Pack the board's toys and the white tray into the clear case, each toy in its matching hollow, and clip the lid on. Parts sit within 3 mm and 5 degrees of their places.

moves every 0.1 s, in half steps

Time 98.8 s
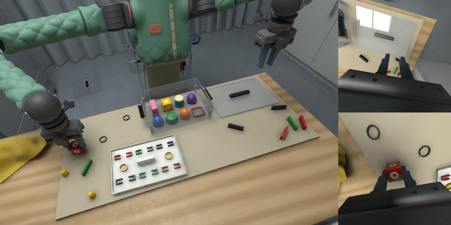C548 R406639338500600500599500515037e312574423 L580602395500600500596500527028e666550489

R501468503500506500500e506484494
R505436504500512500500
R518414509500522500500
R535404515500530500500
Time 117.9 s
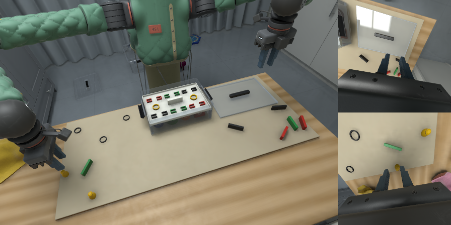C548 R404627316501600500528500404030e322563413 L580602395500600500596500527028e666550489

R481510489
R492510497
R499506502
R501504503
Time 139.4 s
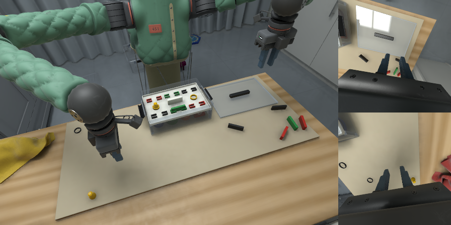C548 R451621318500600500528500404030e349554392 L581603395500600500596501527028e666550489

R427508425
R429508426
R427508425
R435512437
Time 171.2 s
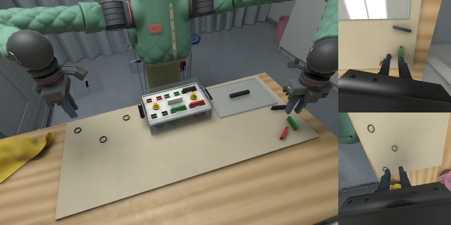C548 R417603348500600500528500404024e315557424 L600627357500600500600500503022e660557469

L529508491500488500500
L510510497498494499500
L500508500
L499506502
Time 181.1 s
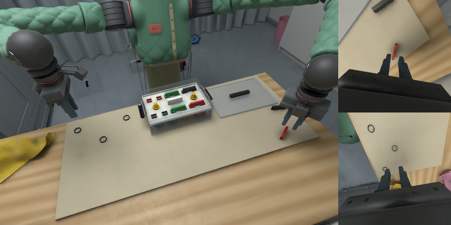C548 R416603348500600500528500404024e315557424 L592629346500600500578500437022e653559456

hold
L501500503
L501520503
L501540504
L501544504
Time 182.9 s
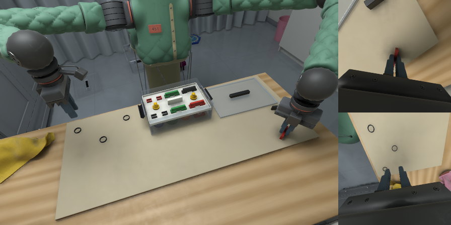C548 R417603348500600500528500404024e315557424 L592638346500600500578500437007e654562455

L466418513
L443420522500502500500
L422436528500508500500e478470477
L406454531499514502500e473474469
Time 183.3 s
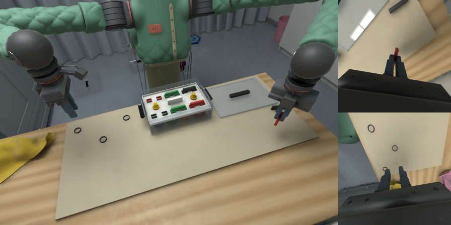C548 R416602348500600500528500404024e315557424 L580622350500600500576499435007e651555455

L396472535500518500500e469484462
L396482537502518501500e468488459
L396486537502518501500e466486458
L396486537499518502500e461486454
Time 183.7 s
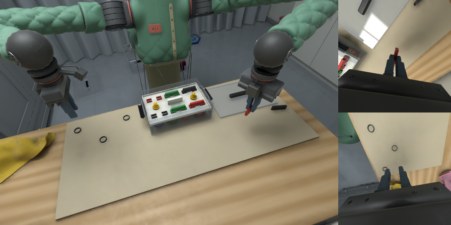C548 R416603348500600500528500404024e315557424 L560618356500600500568500427007e645550448

L398486536499518502500e459488454
L398486536500518500500e454488450
L397488538500516500500e450488449
L396486537501516503500e447488447
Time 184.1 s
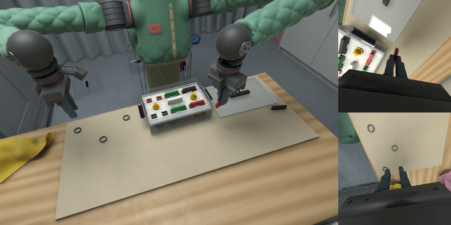C548 R416603348500600500528500404024e315557424 L535615365501600499556499417007e636546439

L396484537501518503500e443490446
L398486536500518500500e438488446
L398486536500518500500e436486448
L396486537499518502500e431486448
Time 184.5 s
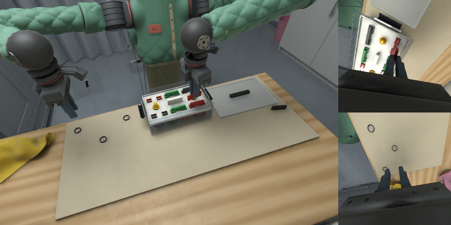C548 R416603348500600500528500404024e315557423 L514613372501600500546500411007e623541429

L398486536499516502500
L397488538500518500500
L400496537500518500500e421500447
L401506535499516502500e418500450
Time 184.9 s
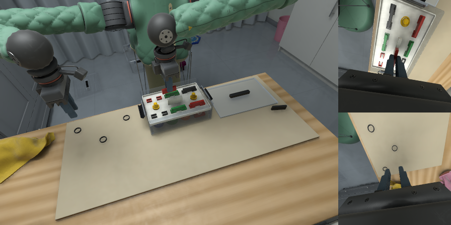C548 R416603348500600500528500404024e315557423 L492611379501600500534500406007e608538418

L420522529499510502500e431510456
L444536521e449522463
L473536512e469524474
L489530507
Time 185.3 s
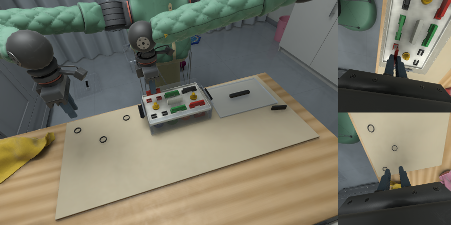C548 R416603348500600500528500404024e315557423 L476618384500600500528500404007e597540412

L499518504
L501512503
L501508503
L501504503
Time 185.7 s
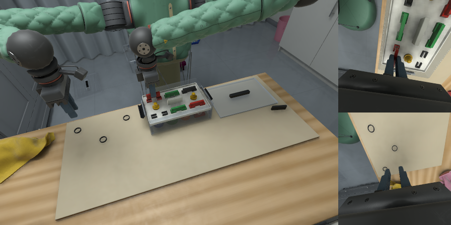C548 R416603348500600500528500404024e315557423 L475621385500600500528500404007e596542411

L501502503
hold
hold
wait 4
L502498501
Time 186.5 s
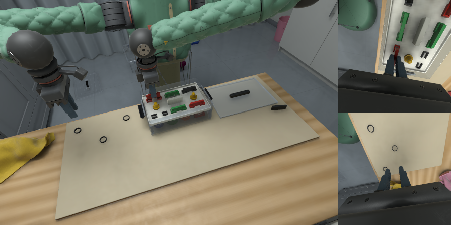C548 R416603348500600500528500404024e315557423 L475622385500600500528500404007e596542410

L502500501
L501502503500498500500
hold
L501502503
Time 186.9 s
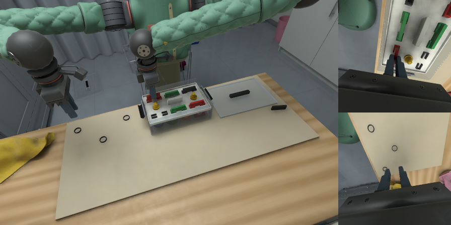C548 R416603348500600500528500404024e315557423 L475623385500600500529500404007e596542410

L501506503
L501508503
L502508501
L502506501
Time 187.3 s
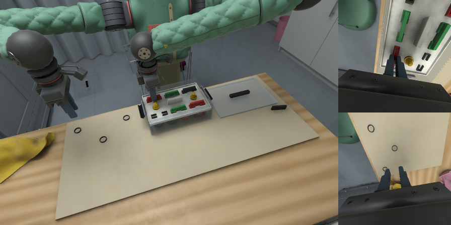C548 R416603348500600500528500404024e315557423 L475625384500600500529500404007e596544410

L501502503
hold
hold
L501498503500500500511
hold
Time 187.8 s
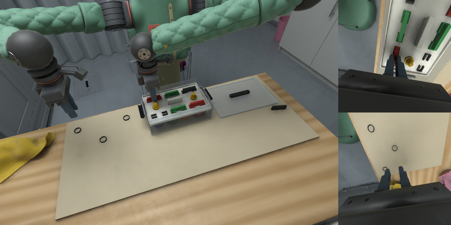C548 R416603348500600500528500404024e315557423 L475625385500600500529500404007e596544410

hold
hold
L501496503500500500504
L506478502
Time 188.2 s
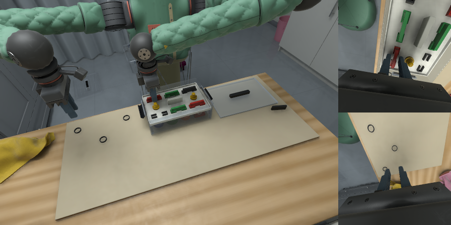C548 R416603348500600500528500404024e315557423 L475625385500600500529500404022e596544410

L515452501e511486510
L543446498499502502500e536482525
L577458498500504500500e565494538
L601478497500504500500e580512543
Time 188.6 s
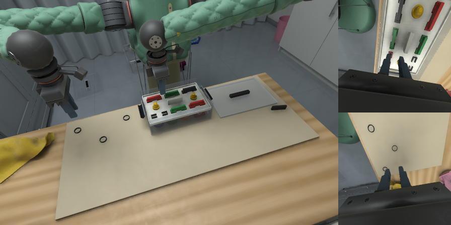C548 R416603348500600500528500404024e315557423 L484616384500600500527500404022e605540416

L606496495500506500500e584522544
L606504495500508500500e581526548
L606506495500506500500e578528551
L606506495501506498500e575528552
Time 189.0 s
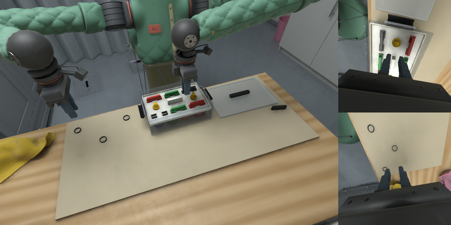C548 R416603348500600500528500404024e315557423 L510617382500600500522500402022e624544428

L608504496501506498500e572526555
L608504496500506500500e569528558
L608506494500506500500e566530559
L608506496500508500500e560530559
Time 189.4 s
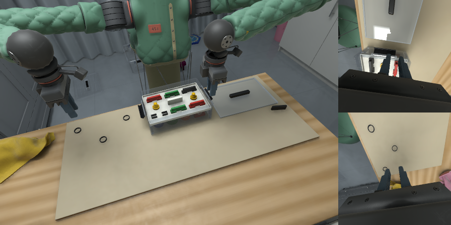C548 R416602348500600500528500404024e315557423 L534619381499600500517500401022e641549442

L606506495500508500500e555528560
L608506496498506499500e552526563
L608504496499506497500
L606504495501506498500
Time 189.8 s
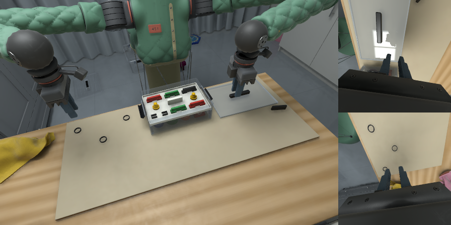C548 R416603348500600500528500404024e315557424 L557620379500600500512500401022e653555458

L608506494500506500500
L610506494500506500500e538526560
L609506496500506500500e531522556
L606506495501508498500e527520550
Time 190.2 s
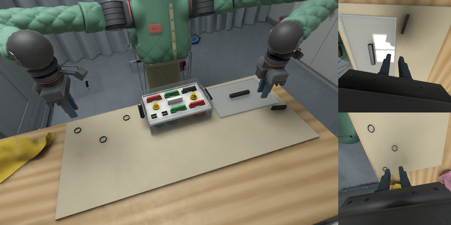C548 R416603348500600500528500404024e315557424 L581622378499600500507500400022e662560472

L601506495499508497500e523522544
L593504495e518518538
L575506497500504500500e512516526
L551510499e508516513
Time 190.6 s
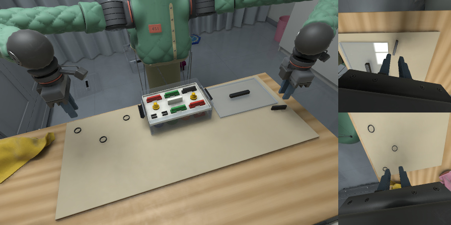C548 R417602348500600500528500404024e315557424 L597624376500600500503500400022e667564482

L530516500e503510503
L515518501
L504514501
L500510500
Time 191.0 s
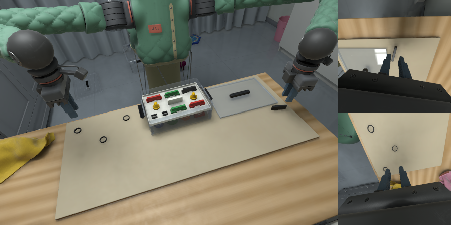C548 R417602348500600500528500404024e315557423 L602628376500600500503500400022e668566484

L499506502
L499502502
L499500502
L499500502
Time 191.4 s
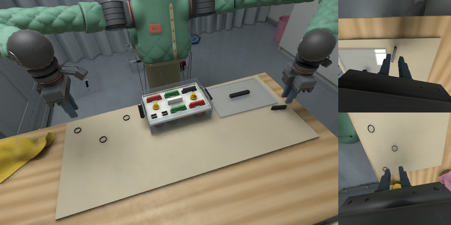C548 R417602348500600500528500404024e315557423 L602629376500600500503500400022e668567484

hold
L499498502
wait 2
L499522502
L499544502
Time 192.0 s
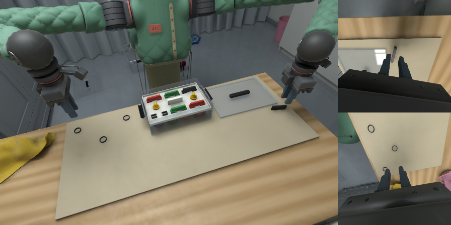C548 R416602348500600500528500404024e315557423 L602631376500600500503500400022e668567484

L501544503
L501530503
L499518502
L499510502
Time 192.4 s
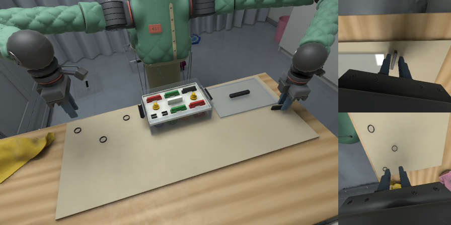C548 R417603348500600500528500404024e315557423 L602639376500600500503500400022e668570483

L499504502
hold
hold
L501496503500500500478
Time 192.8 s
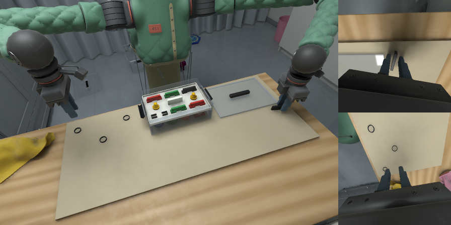C548 R417602348500600500528500404024e315557423 L602640376500600500503500400022e668571483

hold
hold
hold
hold
hold
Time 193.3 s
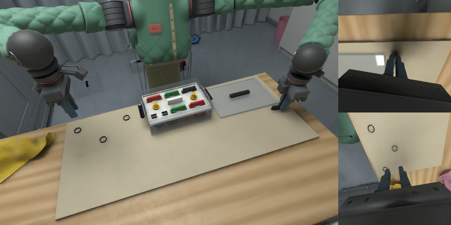C548 R417602348500600500528500404024e315557423 L602640376500600500503500400007e668571483

L496468501e495486490
L487438500e492474487
L465418498e486466474
L442418496
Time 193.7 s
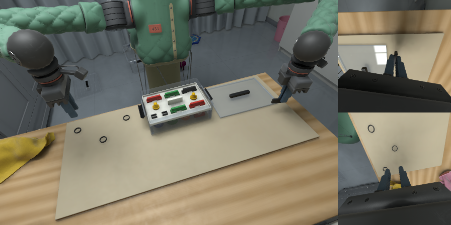C548 R417602348500600500528500404024e315557424 L597627376500600500503500400007e667566482

L420434493500496500500
L405454492500492500500
L397472491500492500500e461470425
L395480491500494500500e457468423
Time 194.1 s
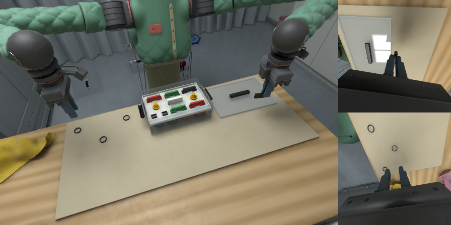C548 R417603348500600500528500404024e315557423 L576619374500600500508500400007e661559470

L393484492500494500500e454476420
L391486491499492502500e450482419
L393486490499492502500e444480419
L395486491499492502500e441478422
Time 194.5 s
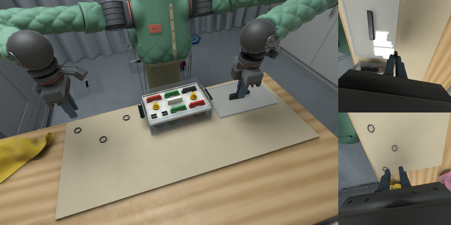C548 R416603348500600500528500404024e315557423 L555616371500600500513500401007e650553454

L394486492500494500500e440480424
L394486492500494500500e436480424
L395486491499492502500e431486425
L395486491499492502500e426486427
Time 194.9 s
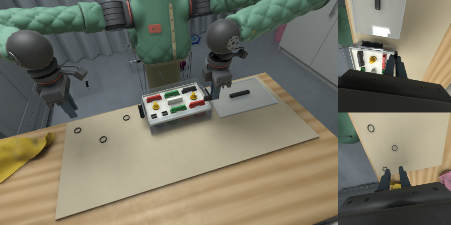C548 R416603348500600500528500404024e315557423 L529613369500600500519500402007e637547438

L395486491500492500500e422486428
L394484492500494500500e418484431
L396486493499494502500e417490435
L394490492499492502500e414490438
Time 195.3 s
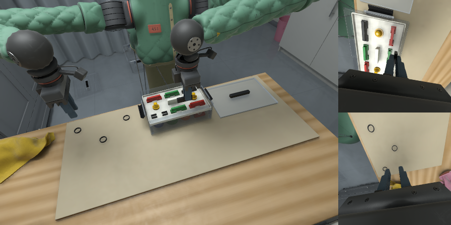C548 R416603348500600500528500404024e315557423 L508611367500600500523500403007e619542425

L398500489499492502500e409498438
L401510491497494501500e412506442
L425524495e431512455
L452534498
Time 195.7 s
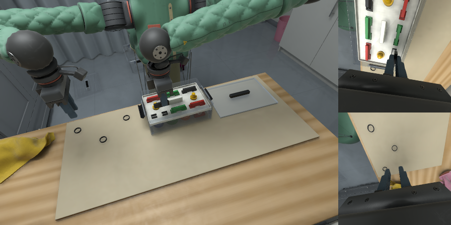C548 R416603348500600500528500404024e315557423 L486615364500600500528500404007e602541414

L477534500
L493526502500500500500
L499518504
L501510503
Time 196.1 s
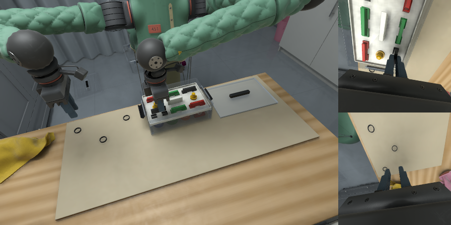C548 R416603348500600500528500404024e315557423 L484621364500600500528500404007e599544411

L501506503
L502504501
hold
L501498503
L501498503
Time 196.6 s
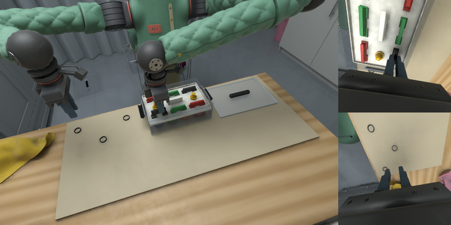C548 R416603348500600500528500404024e315557423 L484622364500600500528500404007e599545411

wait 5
L501498503
L502500501
hold
L501502503
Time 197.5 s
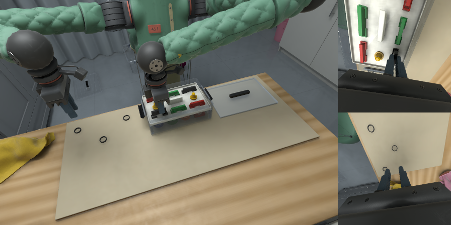C548 R416603348500600500528500404024e315557423 L484623364500600500528500404007e599546411

L501506503
L501510503
L501510503
L503506503
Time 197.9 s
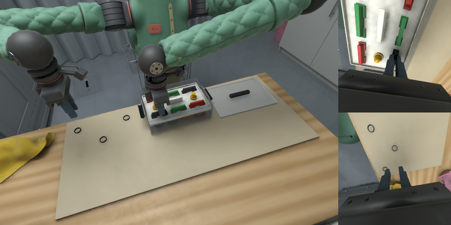C548 R416603348500600500528500404024e315557423 L484625364500600500528500404007e599547410

L503502503
hold
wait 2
L501496503500500500511
hold
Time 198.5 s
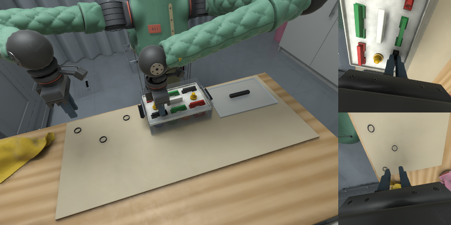C548 R416603348500600500528500404024e315557423 L484625364500600500528500404007e600547410

hold
hold
L507490505500500500512
L524470511e515490512
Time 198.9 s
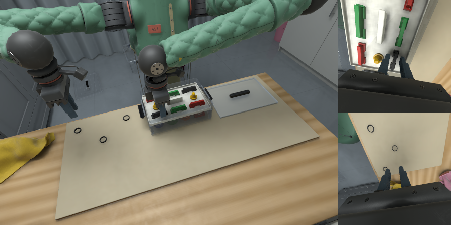C548 R416603348500600500528500404024e315557423 L484625364500600500528500404028e600547410

L548456521e539484527
L577460534e566490542
L598476541e583500553
L607488544500502500500e589510559
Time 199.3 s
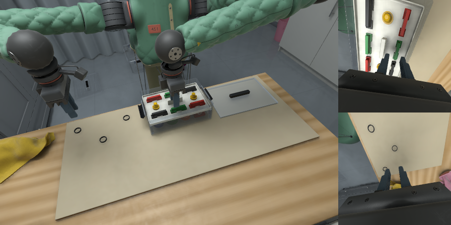C548 R416603348500600500528500404024e315557423 L496618369500600500528500404030e614543420

L606494544e588512563
L604498543e583516565
L604498543e580520568
L605498545e580520575
